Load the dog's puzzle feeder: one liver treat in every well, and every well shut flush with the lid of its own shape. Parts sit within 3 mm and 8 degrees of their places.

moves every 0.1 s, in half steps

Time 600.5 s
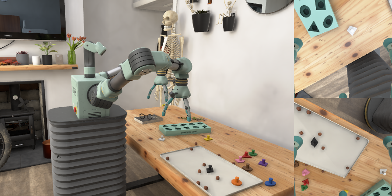C513 R543587532500600500460500592142t500418647i571541647m429541647e494519482 L525587635500600500540500408142t500582647i571459647m429459647e474536682

R496496501 L496498501
L489498508
L479498518
L456496538
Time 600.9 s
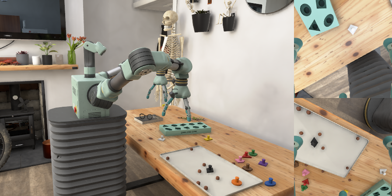C513 R543587532500600500460500592142t500418647i571541647m429541647e494519482 L523587636500600500540500408142t500582647i571459647m429459647e473536684

L431496559
L408496577
L397498585
L394498589
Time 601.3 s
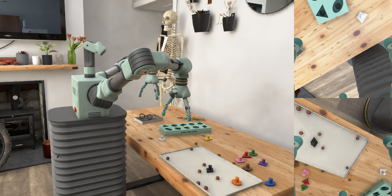C513 R543587532500600500460500592142t500418647i571541647m429541647e494519482 L508587650500600500540500408142t500582647i571459647m429459647e462536698

R498498500 L394498589
L394498589
L393498587
L394498589
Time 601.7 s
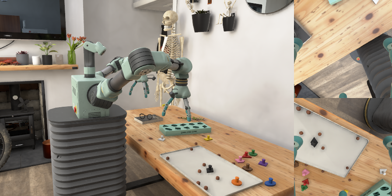C513 R543587532500600500460500592142t500418647i571541647m429541647e494519481 L492587663500600500540500408142t500582647i571459647m429459647e443538713

L392498590
L392498590
L394498589
L396498589
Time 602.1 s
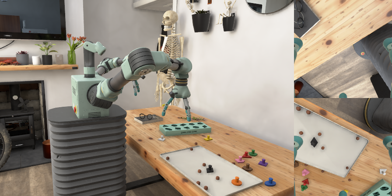C513 R543587532500600500460500592142t500418647i571541647m429541647e494519482 L471587682500600500540500408142t500582647i571459647m429459647e420541724

L396498589
L394498589
L393498587
L394498589
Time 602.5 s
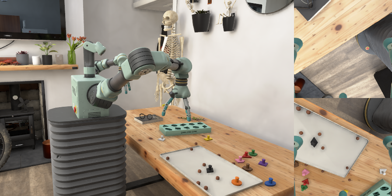C513 R543587532500600500460500592142t500418647i571541647m429541647e494519482 L453587698500600499540499408142t500582647i571459647m429459647e395547728

L394498589
L397496587
L401496584
L418496567
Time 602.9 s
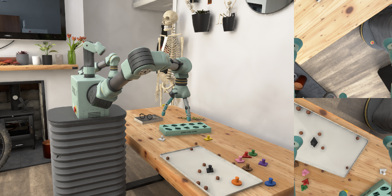C513 R543587532500600500460500592142t500418647i571541647m429541647e494519482 L437587712501600499540499408142t500582647i571459647m429459647e375558726

L447498544
L473498521
L490496510
hold
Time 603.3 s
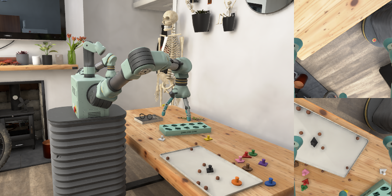C513 R543587532500600500460500592142t500418647i571541647m429541647e494519482 L430587718500600500540500408142t500582647i571459647m429459647e370564725

hold
hold
hold
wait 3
B500501505
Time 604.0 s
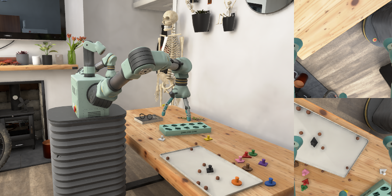C513 R543587532500600500460500592142t500418647i571541647m429541647e494519482 L430587718500600500540500408142t500582647i571459647m429459647e370563725

B500502517
B501504531
B501506545
B501508556
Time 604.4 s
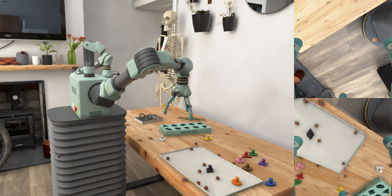C513 R546587544500600500453500588142t500418647i571541647m429541647e502519490 L419587720500600500547500412142t500582647i571459647m429459647e359563723

B501509566
B502510573
B501510577
B501510578
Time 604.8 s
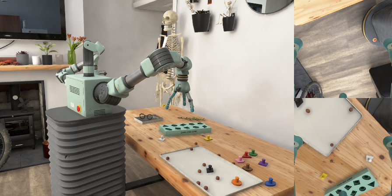C513 R550587571500600500439500579142t500418647i571541647m429541647e518519514 L395587723500600500562500421142t500582647i571459647m429459647e331563713

B501510576
B502510572
B501509564
B501507554
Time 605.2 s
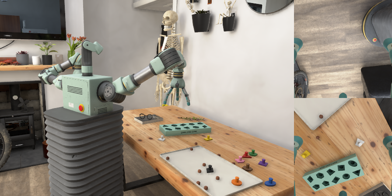C513 R549587605500600500423500564142t500418647i571541647m429541647e529519541 L365587720500600500577500436142t500582647i571459647m429459647e305563697

B501506542
B501504529
B500502514
hold
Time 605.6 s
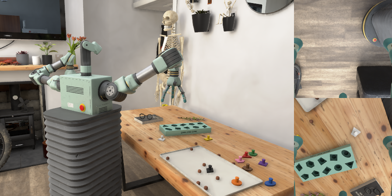C513 R545587622500600500417500555142t500418647i571541647m429541647e532519553 L349587716500600500584500445142t500582647i571459647m429459647e295563689

hold
hold
hold
hold
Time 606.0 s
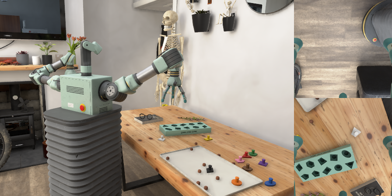C513 R545587622500600500417500555142t500418647i571541647m429541647e532519553 L349587716500600500584500445142t500582647i571459647m429459647e295563689

hold
R501498496
R508498488
R517496479502502498500
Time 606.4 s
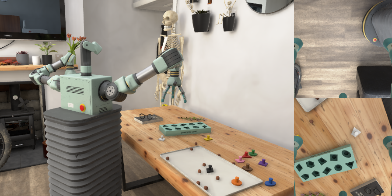C513 R546587621500600500417500555142t500418647i571541647m429541647e532519553 L349587716500600500584500445142t500582647i571459647m429459647e295563689

R527496469
R537498457503504495500
R545500445503504495500
R552504434505504493500
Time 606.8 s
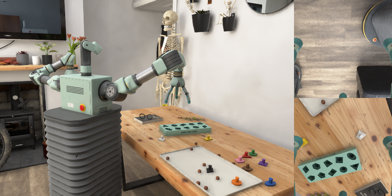C513 R552587615502600502418501557142t500418647i571541647m429541647e532522546 L349587716500600500584500445142t500582647i571459647m429459647e295563689

R554512426e500544439
R555520421503502495500e501554437
R553530420e504564440
R551540422502500500500e505570444
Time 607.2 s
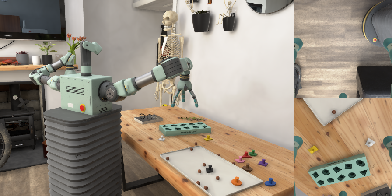C513 R561590602504600504419501558142t500418647i571541647m429541647e531531534 L349587716500600500584500445142t500582647i571459647m429459647e295563689

R545552429502498502500e508580450
R538562441502494502500e509584460
R530570452500490502500e511588472
R525574467499486504500e516590487
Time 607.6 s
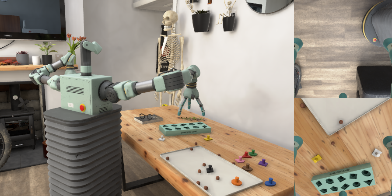C513 R568599592503600506417499556142t500418647i571541647m429541647e533546526 L350587716500600500584500445142t500582647i571459647m429459647e295563689

R519576482499482504500e518592497
R512576500497480505500e522590510
R509572515496476503500e524586522
R505564528496474503500e524580532
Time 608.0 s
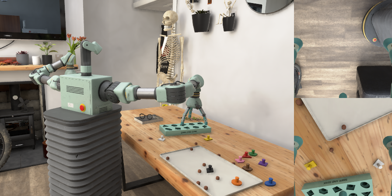C513 R572614590499600506411497545142t500418647i571541647m429541647e536561526 L350587716500600500584500445142t500582647i571459647m429459647e295563689

R502556536496474501500e523570541 Le500502500
R501546540496474501500
R500536547496474499500
R500530547495474497500e523540549
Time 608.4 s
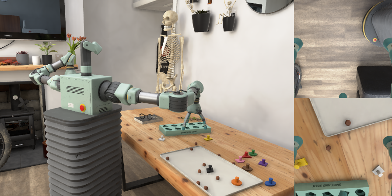C513 R573623596498600503405497532142t500418647i571541647m429541647e540572534 L350587716500600500584500445142t500582647i571459647m429459647e295563689

R499520543497478496500e518528544
R500512536497482496500e515518538
R499508529497486496500e512514532
R499504520497490496500
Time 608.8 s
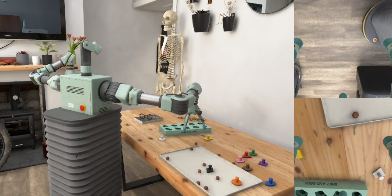C513 R573627603499600501402499519142t500418647i571541647m429541647e543576541 L350587716500600500584500445142t500582647i571459647m429459647e295563689

hold
R499498504
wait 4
R498498498
hold
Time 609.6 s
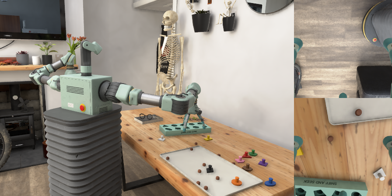C513 R573628606500600500401500516142t500418647i571541647m429541647e543577542 L350587716500600500584500445142t500582647i571459647m429459647e295563689

R497496496
hold
R498496498
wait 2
R498502486500502500500t500502500i499499500m501499500
R497508472500508500500t500510500i492495500m509495500
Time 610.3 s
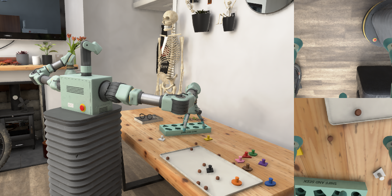C513 R573627605500600500401500516142t500418647i571541647m429541647e543577542 L350587716500600500584500445142t500582647i571459647m429459647e295563689

R495516448500518500500t500512500i490494500m510494500
R494526432500528500500t500511500i491495500m509495500
R496534417500536500500t500507499i491495499m509495499
R496542416500540500500t500506500i491495500m509495500
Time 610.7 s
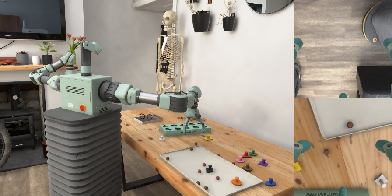C513 R572632595500600500405500530119t500432647i559534647m441534647e539572532 L350587716500600500584500445142t500582647i571459647m429459647e295563689

R497550421500542500500t500505500i491495500m510495500
R494556432500538500500t500506500i490494500m510494500
R496552454502528500500t500507500i490494500m510494500
R497540472502518500500t500508500i490494500m510494500
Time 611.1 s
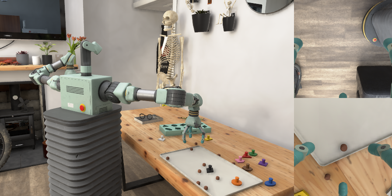C513 R571642583500600500414500552096t500440647i547527647m453527647e535564525 L349587716500600500584500445142t500582647i571459647m429459647e295563689

R498522488t500508500i490494500m510494500
Rt500508500i490494500m510494500
Rt500508500i489494500m510494500
Rt500508500i489494500m511494500
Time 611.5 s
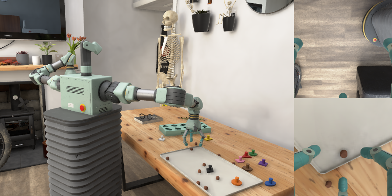C513 R571645581500600500416500555072t500450647i535520647m465520647e535564525 L350587716500600500584500445142t500582647i571459647m429459647e295563689

Rt500511500i489494500m511494500
Rt500512500i489494500m511494500
Rt500512500i491495500m506496500
Rt500512500i495497500m505497500
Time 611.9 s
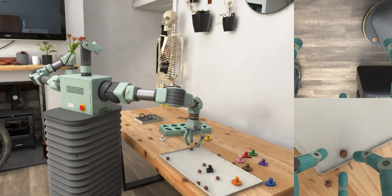C513 R571645581500600500416500555044t500463647i523513647m477513647e535564525 L350587716500600500584500445142t500582647i571459647m429459647e295563689

Rt500512500i496498500m504498500
Rt500503499i495497498m505497498
Rt500511496i483490492m517490492
Rt500503499i499499499m501499499
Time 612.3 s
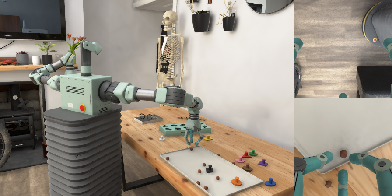C513 R571645581500600500416500555026t500473646i515509645m484509645e535564525 L350587716500600500584500445142t500582647i571459647m429459647e295563689

R502502498500492500500t500510497i492495496m509495496
R508508497500482500500t500497502i509505504m492505504
R510514496500470500500t500499501i502501501m498501501
R510516496500466500500t500498502i508505503m493504503
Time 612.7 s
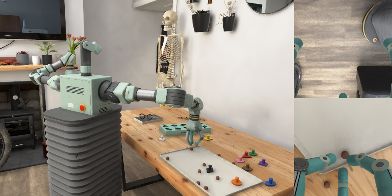C513 R572646581500600500412500547023t500477645i515509645m485509645e536565525 L349587716500600500584500445142t500582647i571459647m429459647e295563689

R506522497500470500500
R502530498500480500500
R500532498500490500500m498501501
R500528498
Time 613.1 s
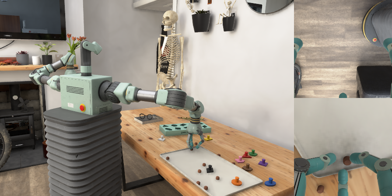C513 R573651581499600500406499534028t500478646i520511646m481511646e536567526 L350587716500600500584500445142t500582647i571459647m429459647e295563689

R500516498500498498500
hold
hold
hold
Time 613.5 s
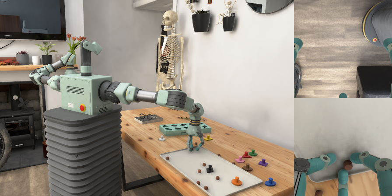C513 R573654581500600500405500533029t500478646i520511646m481511647e537568527 L350587716500600500584500445142t500582647i571459647m429459647e295563689

Ri498499500m502499500
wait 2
Ri498499500m502499500
hold
Ri498499500m502499500
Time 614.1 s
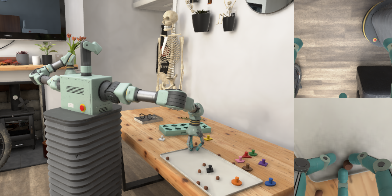C513 R573654581500600500405500533025t500478646i517510646m483510647e537568527 L350587716500600500584500445142t500582647i571459647m429459647e295563689

hold
Ri498499500m502499500
hold
Ri498499500m502499500
hold
Ri498499500m502499500
hold
R498496500
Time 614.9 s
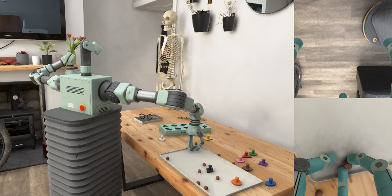C513 R573654581500600500406500533022t500478646i516509647m485508647e537568527 L349587716500600500584500445142t500582647i571459647m429459647e295563689

R498486500
R498470502
R499444516
R499426539
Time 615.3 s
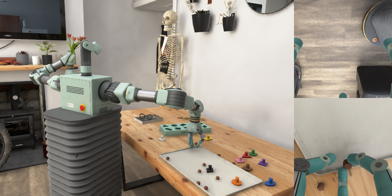C513 R573649582500600500406500533022t500478646i516509647m485508647e536567526 L350587716500600500584500445142t500582647i571459647m429459647e295563689

R498426571
R499442598
R498462616
R499474624
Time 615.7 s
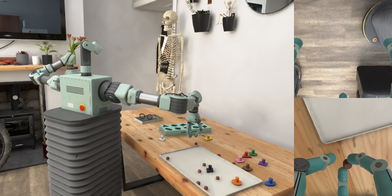C513 R574638600500600500405500533022t500478646i516508647m485508647e540575535 L349587716500600500584500445142t500582647i571459647m429459647e295563689

R499484626
R498490626
R498496626
R498496626
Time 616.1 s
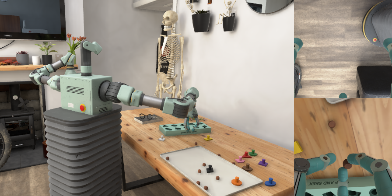C513 R574637622500600500406500533022t500478646i516508647m485508647e546585555 L350587716500600500584500445142t500582647i571459647m429459647e295563689

R498496626
R497498624e508496627
R499498624e500490628
R499498624e494478629
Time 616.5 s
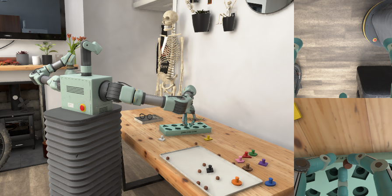C513 R574637645500600500406500533022t500478646i516508647m485508647e548586577 L350587716500600500584500445142t500582647i571459647m429459647e295563689

R499498626e485478635
R499500624e475476638
R498502620e463482638
R498504608e454486634
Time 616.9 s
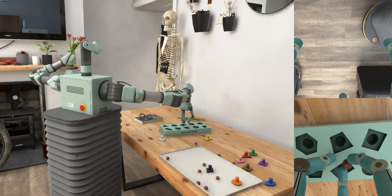C513 R574638667500600499405500533022t500478646i516508647m485508647e544582601 L350587716500600500584500445142t500582647i571459647m429459647e295563689

R499512577e459492603
R499516543e470500564
R498514514
hold
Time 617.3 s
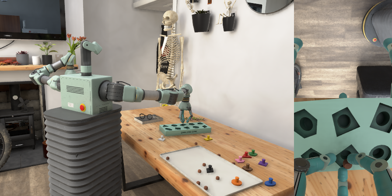C513 R574640676500600500406500533022t500478646i516508647m485508647e539581614 L349587716500600500584500445142t500582647i571459647m429459647e295563689

hold
hold
hold
R502504498
R502512498
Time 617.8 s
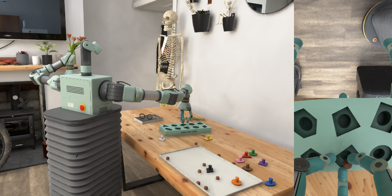C513 R574641676500600500406500533022t500478646i516508647m485508647e539581614 L349587716500600500584500445142t500582647i571459647m429459647e295563689

R501518496
R499518496
R499512496
hold
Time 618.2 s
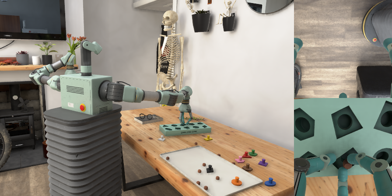C513 R575644676500600500405500533022t500478646i516508647m485508647e538583615 L349587716500600500584500445142t500582647i571459647m429459647e295563689

hold
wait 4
R499496494
hold
hold
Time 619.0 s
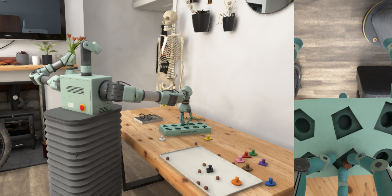C513 R575644675500600500405500533022t500478646i516508647m485508647e538583614 L349587716500600500584500445142t500582647i571459647m429459647e295563689

hold
R500498498
hold
Ri499500500m501500500
Ri499500500m501500500
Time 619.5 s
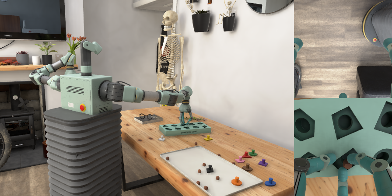C513 R575644675500600500405500533022t500478646i516509647m485508648e538583615 L349587716500600500584500445142t500582647i571459647m429459647e295563689

Rt500498500i501501500m499501500
Rt500497500i503502500m497502500
Rt500495500i504502500m496502500
Rt500493500i508505499m491505499
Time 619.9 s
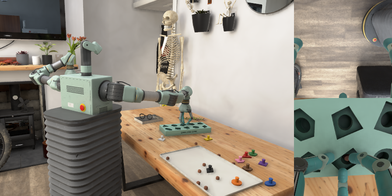C513 R575644675500600500405500533029t500474646i519510647m482510648e538583615 L349587716500600500584500445142t500582647i571459647m429459647e295563689

Rt500497500
hold
Rm498502500
R499494492t500504500i496498500m504498500
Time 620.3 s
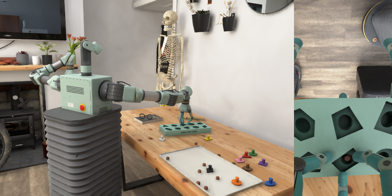C513 R575644675500600500405500533040t500472646i524514646m476514647e538583615 L349587716500600500584500445142t500582647i571459647m429459647e295563689

R496484487500500502500i496498500
R490480463500498502500t500504501
R476480433500494502500t500502499i497498499m504498498
R468488400500490500500t500502500i499499500m501499500
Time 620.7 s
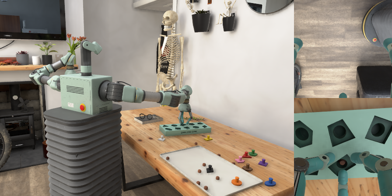C513 R572641668500600500405500531030t500476646i520511646m481511646e542583607 L349587716500600500584500445142t500582647i571459647m429459647e295563689

R461490381500486500500t500506498i493496497m508495497
R460494373500484500500t500513495i484491492m516491492
R457496371500484502500t500501500i498499500m502499500
R457498371500484502500t500496502i506503503m494504503
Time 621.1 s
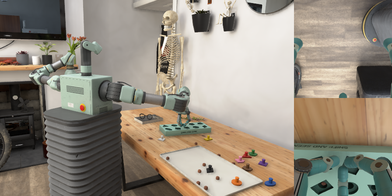C513 R565641647501600500402501522013t500483644i512507643m489506643e548584581 L350587716500600500584500445142t500582647i571459647m429459647e295563689

R457498371500482502500
R457498371500482502500m494504502
R457498371498482502500
R457498371498482502500
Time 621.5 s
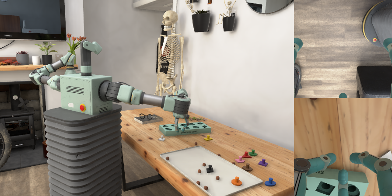C513 R557641624500600500401500511028t500478646i519511646m481511646e547582557 L350587716500600500584500445142t500582647i571459647m429459647e295563689

R457496371498482502500
R458498373500482502500
R458498373500484500500
R458498373500484500500
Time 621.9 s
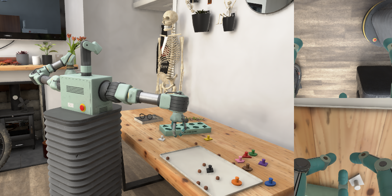C513 R550641602500600500400500500028t500478646i520511646m481511646e541573535 L350587716500600500584500445142t500582647i571459647m429459647e295563689

R457496371500484500500
R457496371500482502500
R455498372498482502500
R456498374498482502500
